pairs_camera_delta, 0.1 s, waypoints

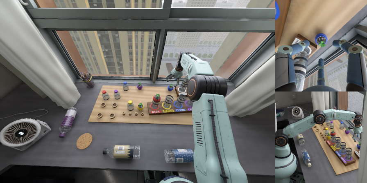R 320 -87 827, 2 57 82, -17 -80 57, 71, tips 0 -44 146, 38 22 146, -38 22 147. Base. Camera 691, 0 -67 -74

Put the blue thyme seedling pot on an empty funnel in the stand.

position x=+4 y=-2 z=+16 rotation rx=+0.8 ry=+0.0 rz=-0.7 grip=+1 thumb thumb_x=+0 thumb_y=+0 thumb_z=+0 index index_x=+0 index_y=+0 index_z=+0 middle middle_x=-1 middle_y=+0 middle_z=+0 | base forward=+0 left=+0 turn_left=+0.0
